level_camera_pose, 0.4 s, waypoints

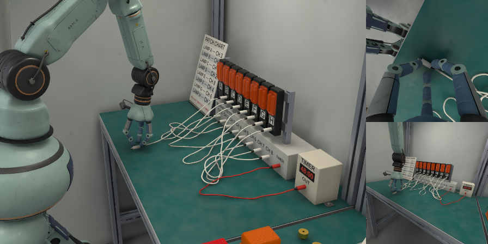R -179 652 1332, -16 98 -7, 89 18 42, 23, tips 0 -20 147, 17 9 146, -17 10 146. Base. Camera 681, -1 40 92, 100 2 0
R455663583484598493589518542023t500500500i500500500m500500500 B500500500

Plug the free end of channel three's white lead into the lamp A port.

R455666583485599493589517543024
